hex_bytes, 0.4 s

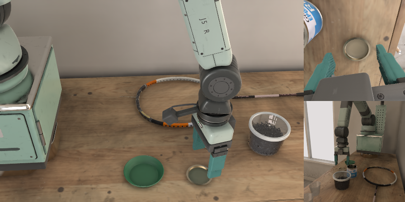R 122 584 513, 0 100 0, 28 0 -96, 74. Camera 642, 0 64 77, 100 0 0

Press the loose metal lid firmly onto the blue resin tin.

78D8128D1800800800367
